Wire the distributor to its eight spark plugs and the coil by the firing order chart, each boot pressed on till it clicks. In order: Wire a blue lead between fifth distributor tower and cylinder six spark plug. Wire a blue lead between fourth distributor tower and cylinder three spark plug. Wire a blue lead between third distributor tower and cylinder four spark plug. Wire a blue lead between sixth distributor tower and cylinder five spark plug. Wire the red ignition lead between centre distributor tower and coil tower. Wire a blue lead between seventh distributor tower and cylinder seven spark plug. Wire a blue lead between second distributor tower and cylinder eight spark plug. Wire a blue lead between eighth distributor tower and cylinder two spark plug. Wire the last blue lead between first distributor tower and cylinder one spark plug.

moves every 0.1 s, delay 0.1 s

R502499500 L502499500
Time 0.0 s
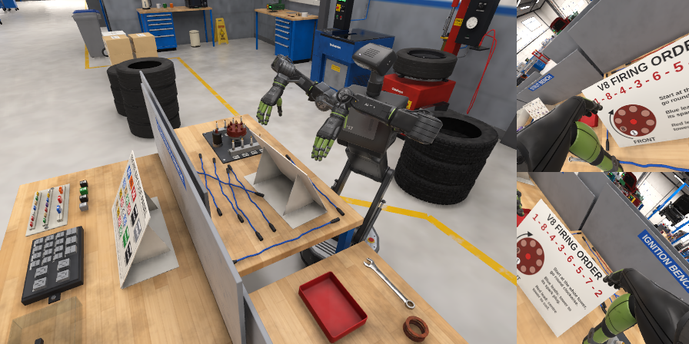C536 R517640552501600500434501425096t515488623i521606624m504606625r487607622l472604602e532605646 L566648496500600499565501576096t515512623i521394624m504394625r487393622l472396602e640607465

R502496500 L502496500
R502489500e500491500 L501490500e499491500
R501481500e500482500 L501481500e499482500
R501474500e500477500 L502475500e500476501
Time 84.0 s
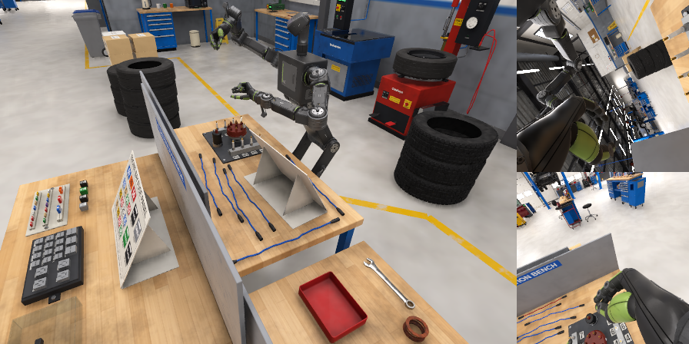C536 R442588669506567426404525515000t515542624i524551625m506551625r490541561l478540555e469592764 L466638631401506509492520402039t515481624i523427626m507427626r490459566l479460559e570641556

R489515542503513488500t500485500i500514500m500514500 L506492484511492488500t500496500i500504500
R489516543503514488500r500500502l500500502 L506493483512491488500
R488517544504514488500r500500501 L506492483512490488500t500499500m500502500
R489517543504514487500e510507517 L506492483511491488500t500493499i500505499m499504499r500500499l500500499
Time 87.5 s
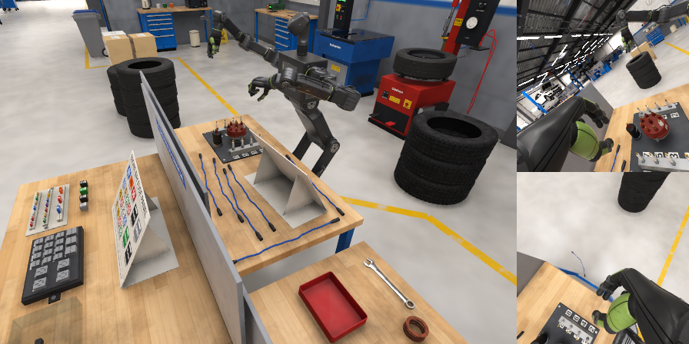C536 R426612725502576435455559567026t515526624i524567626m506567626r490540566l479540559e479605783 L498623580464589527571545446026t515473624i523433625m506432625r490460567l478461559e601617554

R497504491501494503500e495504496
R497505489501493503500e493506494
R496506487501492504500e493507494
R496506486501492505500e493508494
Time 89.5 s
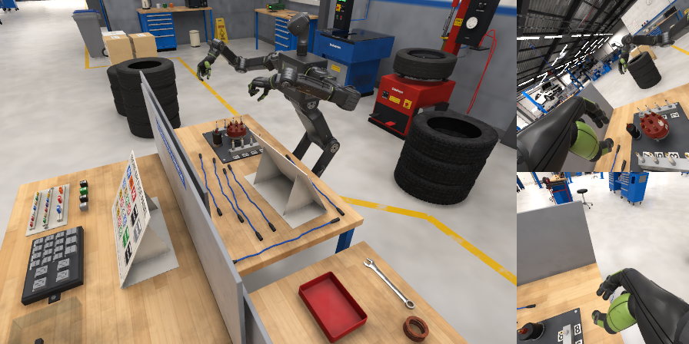C536 R416641695511579439403523512026t515526624i524567626m506567626r490540566l479540559e471640772 L498623580464589527571545446026t515473624i523433625m506432625r490460567l478461559e601616554

R496522509499497510500e515532501
R495522514500498510500e518532502
R495523518501499510500e521531503
R496523523502500510500e524529504
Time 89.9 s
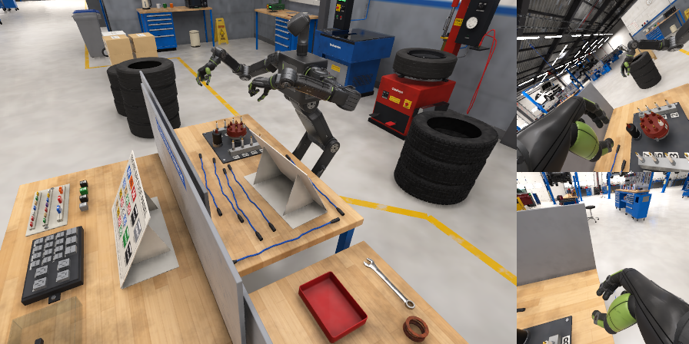C536 R413651699503579439401509507026t515526624i524567626m506567626r490540566l479540559e477654772 L498623580464589527571545446026t515473624i523433625m506432625r490460567l478461559e601616554

R497524526503501510500e526528505
R498525530504502510500e529527505
R500526534505503509500e531525505
R501527538507503509500e533523505
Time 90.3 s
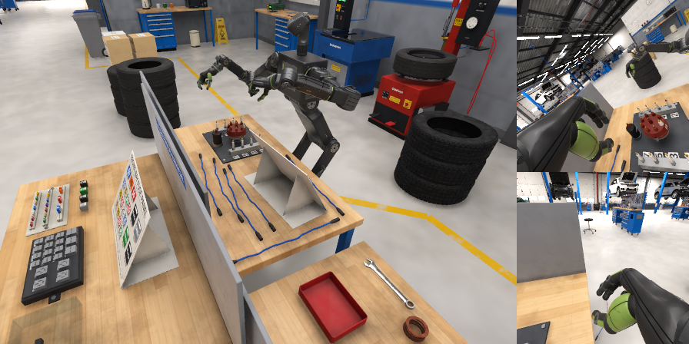C536 R412661711490582443401494508026t515526624i524567626m506567626r490540566l479540559e489666775 L498623580464589527571545446026t515473624i523433625m506432625r490460567l478461559e601616554

R503528542509504508500e534521506
R506527545511505507500e536518506
R508525549512506507500e537514507
R511523551513506506500e538511508
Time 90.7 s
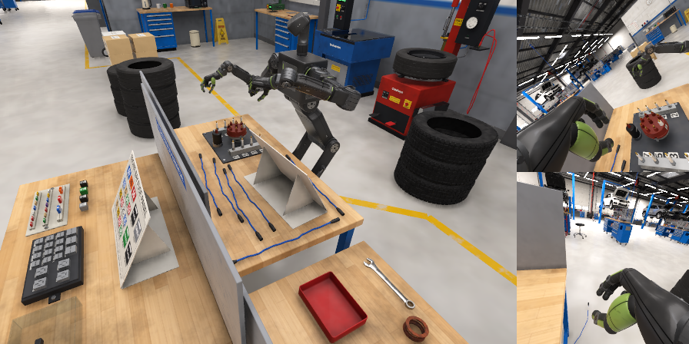C536 R413673729477587456403481512026t515526624i524567626m506567626r490540566l479540559e504675777 L498623580464589527571545446026t515473624i523433625m506432625r490460567l478461559e601616554

R514521552514506505500e537508508
R516519553516506504500e537505507
R518516553516506504500
R520512552516506503500
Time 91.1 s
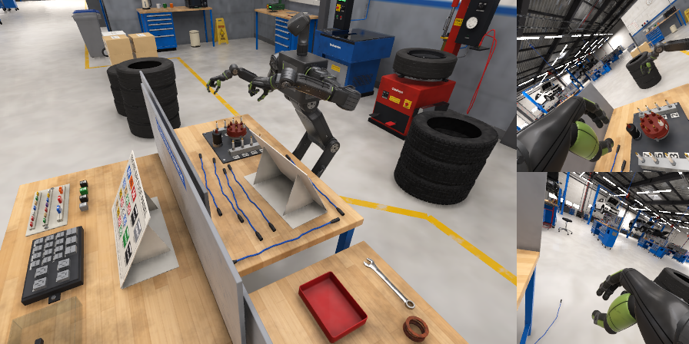C536 R418682753468592477406470514026t515526624i524567626m506567626r490540566l479540559e520679781 L498623580464589527571545446026t515473624i523433625m506432625r490460567l478461559e601616554

R521509550516505502500
R521506547516505501500
R521504544516505500500
R521502540515504500500
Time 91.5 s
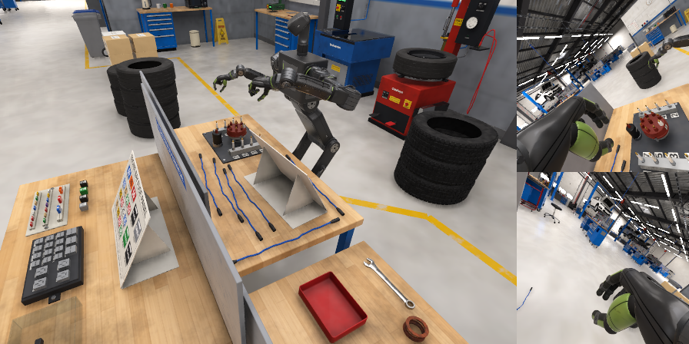C536 R426686775464593501408464513026t515526624i524567626m506567626r490540566l479540559e535678784 L499623580464589527571545446026t515473624i523433625m506432625r490460567l478461559e601616554

R519499536513503500500
R518498532512503499500
R516497527511503499500
R514497522509502500500
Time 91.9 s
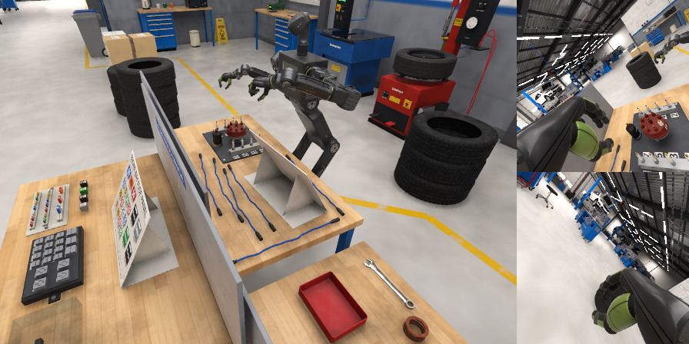C536 R434686791465591521408462510026t515526624i524567626m506567626r490540566l479540559e545675786 L499623580464589527571545446026t515473624i523433625m506432625r490460567l478461559e601616554

R511497518508502500500
R508497513506502499500
R505497509504501499500
R503499505
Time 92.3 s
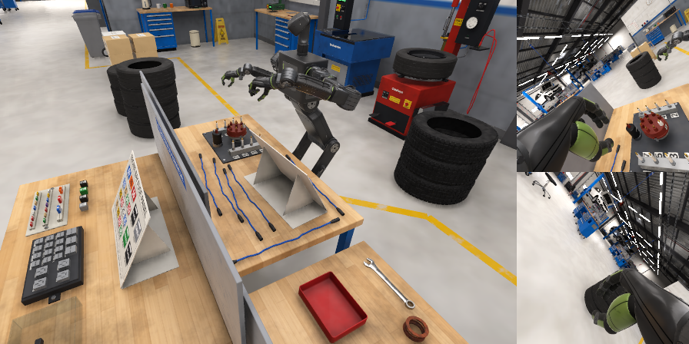C536 R439684798466589531408462508026t515526624i524567626m506567626r490540566l479540559e550673787 L499623580464589527571545446026t515473624i523433625m506432625r490460567l478461559e601616554

hold
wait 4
R499499500
hold
R499500500
